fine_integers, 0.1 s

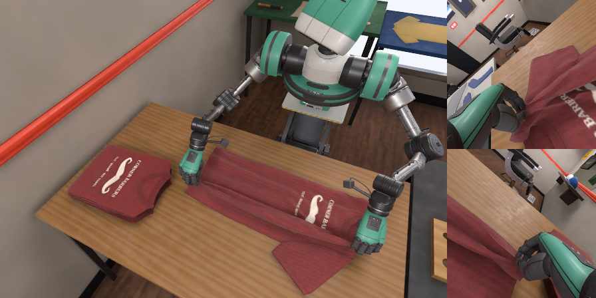R 604 -304 857, -3 0 -100, 100 0 -3, 0, tips 18 47 120, 23 61 126, 4 58 124, -12 54 122, -28 57 109. L 600 291 857, -2 0 -100, -100 -1 2, 0, tips 17 -45 121, 20 -62 125, 5 -60 125, -13 -55 122, -28 -57 109. Base. Camera 1127 102 1746, -59 -32 -74, -45 89 -3
60431,-30402,85663,-22131,-22064,317,0,1817,4737,12048,2303,6135,12563,395,5750,12395,-1235,5447,12173,-2802,5653,10901,59998,29118,85739,22273,-21994,-166,22,1703,-4545,12100,2034,-6170,12539,464,-5965,12464,-1258,-5512,12205,-2803,-5732,10936,0,0,0

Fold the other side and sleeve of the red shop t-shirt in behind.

59284,-30477,86473,-22099,-22049,342,0,1921,7021,10747,2023,4077,11729,443,5033,12039,-1237,5512,12174,-2792,5712,10903,58755,29107,86514,22246,-21984,-194,0,1925,-6901,10760,1978,-4148,11719,436,-5124,12114,-1257,-5489,12200,-2798,-5727,10937,3,-11,-2
